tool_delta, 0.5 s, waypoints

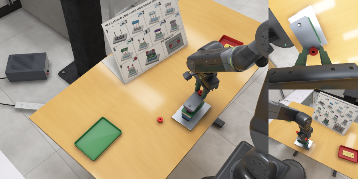R 272 967 715, 0 100 0, -47 0 88, 33. Base. Camera 1863, 0 80 60, 100 0 0

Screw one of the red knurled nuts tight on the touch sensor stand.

R500500501500500365500 B500500500
